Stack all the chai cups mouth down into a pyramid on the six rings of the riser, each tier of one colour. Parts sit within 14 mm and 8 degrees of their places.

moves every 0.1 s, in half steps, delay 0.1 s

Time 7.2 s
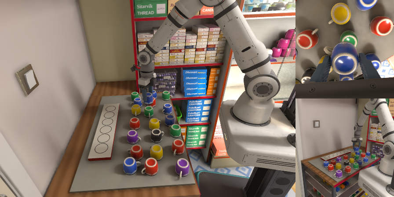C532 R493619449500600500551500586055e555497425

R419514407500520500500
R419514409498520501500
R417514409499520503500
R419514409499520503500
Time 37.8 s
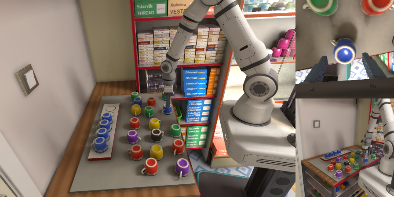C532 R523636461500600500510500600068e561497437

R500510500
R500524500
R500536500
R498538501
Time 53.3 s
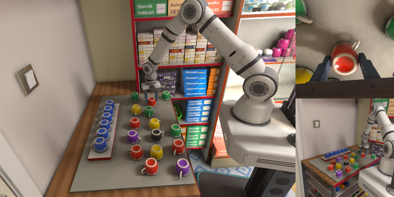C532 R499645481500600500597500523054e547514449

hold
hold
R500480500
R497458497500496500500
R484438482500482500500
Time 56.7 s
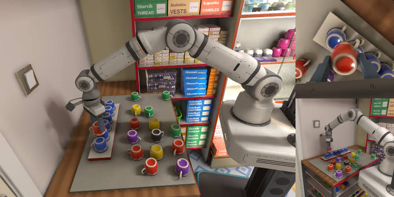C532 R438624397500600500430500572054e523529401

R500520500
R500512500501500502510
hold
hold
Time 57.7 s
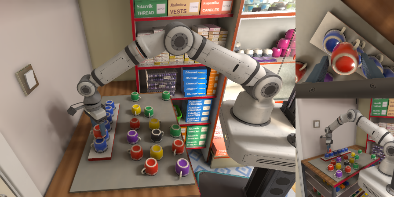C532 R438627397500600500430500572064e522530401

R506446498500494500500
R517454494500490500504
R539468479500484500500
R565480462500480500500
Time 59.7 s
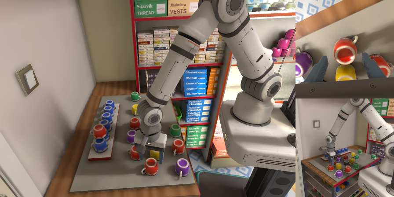C532 R496636361499600500404499526068e548503381

hold
R500510500
R499522498
R499534498
R497538499
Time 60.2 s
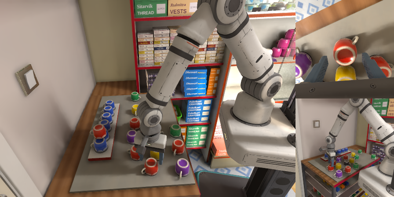C532 R496639361500600500404500527068e546505380

R500532500
R500522500
R500508500
hold
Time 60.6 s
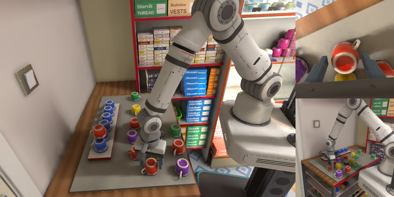C532 R496645361500600500404500527068e543508379

hold
R500500500500500500476
hold
hold
hold
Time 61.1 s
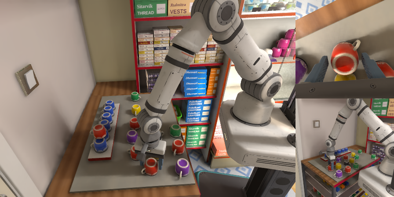C532 R496645361500600500404500527062e543508379

hold
hold
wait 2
R500476500
R497450503500502500500
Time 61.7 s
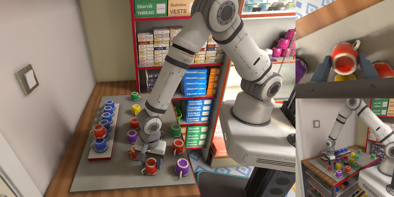C532 R496645361500600500404500527053e543508379

R480422517500506500500
R459412535500512500500
R442418559500518500500
R435436578500522500500
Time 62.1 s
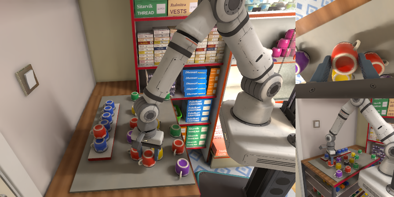C532 R491630365500600500405500532053e549501386

R433456592500524500500
R431470597500526500500
R430482601500528500500
R430488601500528500500
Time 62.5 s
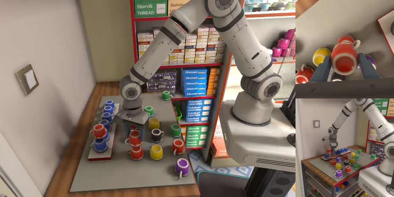C532 R478621384500600500412500547053e545502396

R427494598500526500500
R422496595502524499500
R415500587503520501500
R408502579501516502500
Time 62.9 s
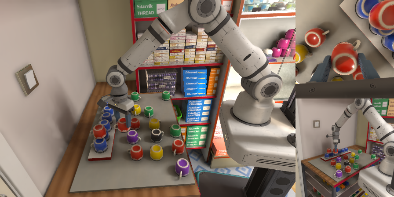C532 R465620401500600500421501561053e539507403

R401504558501510502500
R399504538500506500500
R416504513
R442504496
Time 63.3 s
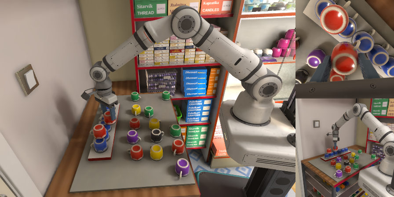C532 R445620413500600500426500567053e528521409

R472500490
R489498493
hold
hold
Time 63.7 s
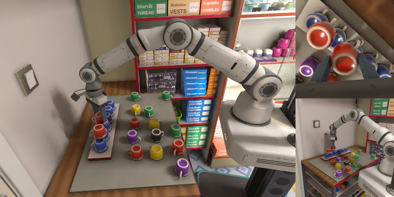C532 R437621413500600500426500567053e523528409

R502512499
R502522499
R500530500
R500526500
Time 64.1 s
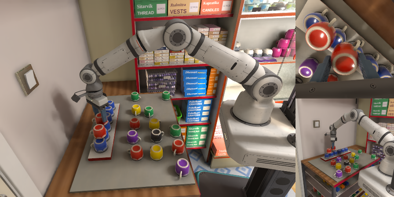C532 R437624413500600500426500567053e522530409

R500520500
R500512500501500502511
R500506500
hold
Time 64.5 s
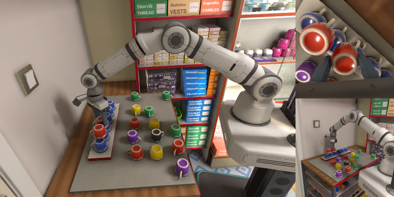C532 R437628413500600500426500567055e522531409

hold
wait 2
R500478500
R502456499
R505444496500502500500
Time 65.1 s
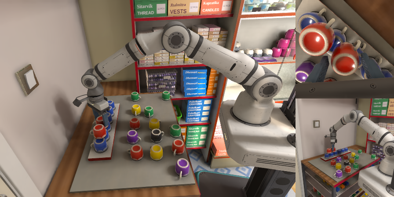C532 R437626413500600500426500567064e523529409

R516450491500506500504
R536466475500512500500
R556478460500516500500
R576494443500518500500
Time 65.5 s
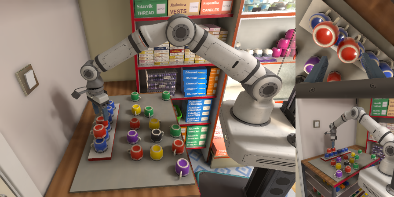C532 R440618411499600500429499570068e526523408

R586508434499518498500
R591526430499518498500
R591536430500520500500
R587546433500520500500
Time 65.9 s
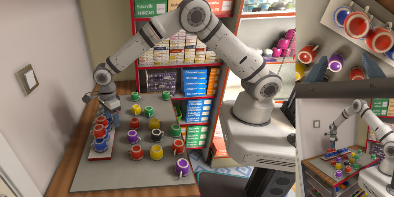C532 R457619398500600500438500579068e535512402

R581552438499518498500
R572554445499516498500
R561552450500516500500
R548542461500514500500
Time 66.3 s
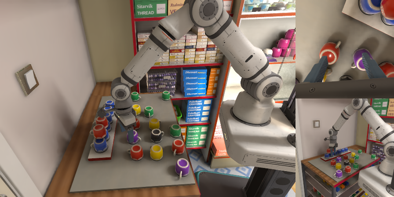C532 R473629386500600500449500586068e540507395

R535534472500510500500
R518520486
hold
hold
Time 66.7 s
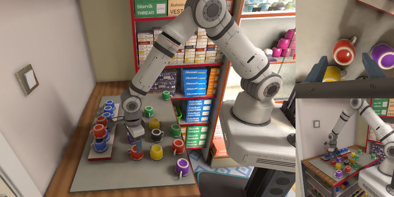C532 R480636380499600501455499589068e540508391

hold
hold
R500510500
R500522500
R500536500497498499500
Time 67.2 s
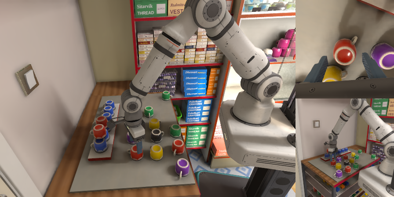C532 R480637380499600500455499589068e539509391

R500538500
R501530502500498500500
R500520500
R502510499
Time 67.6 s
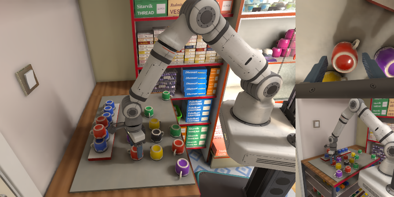C532 R480644380500600500454500589068e536512391

hold
hold
R500498500500500500476
hold
hold
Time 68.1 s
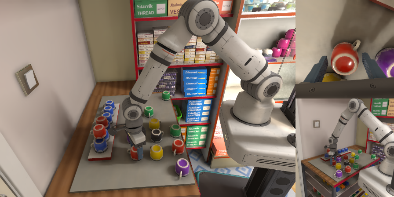C532 R480645380500600500454500589068e536513390

hold
hold
hold
hold
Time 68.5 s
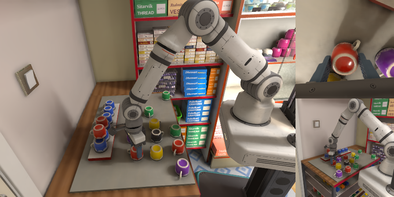C532 R480645380500600500454500589053e536513390

hold
R500476500
R497450505
R485422526500498500500
R471414554500494500500
R458418577500490500500
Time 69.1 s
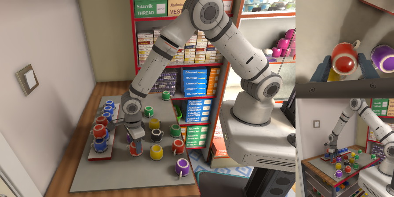C532 R479634383500600500453500588053e541507394

R452434592500488500500
R449458601500486500500
R445476609500484500500
R443488609500484500500
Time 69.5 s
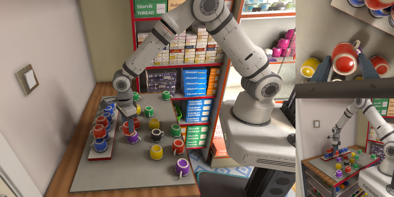C532 R470623398500600500447500585053e541505402

R441492608500482500500
R433492602501482502500
R421494593503482501500
R409498570503482501500
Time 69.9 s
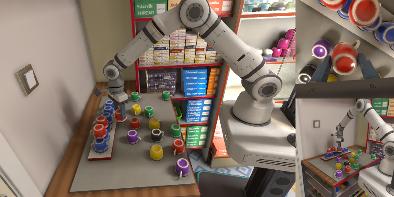C532 R458621420500600499437501578053e535512413

R404502542500482500500
R418504512500486500500
R441504494501490502500
R469500489
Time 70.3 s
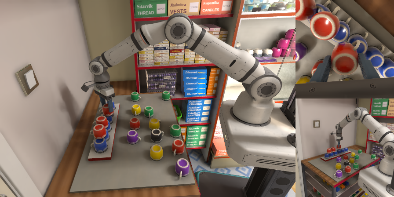C532 R441621430501600499428501570053e525527418

R490498495501498502500
hold
hold
hold
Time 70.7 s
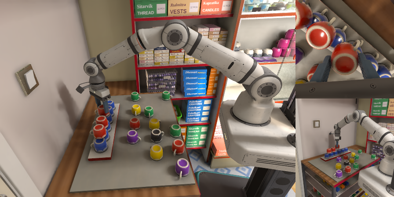C532 R437621429500600500427500568053e523530417

R500510500
R499520498
R501528497
R501526497
R502520499
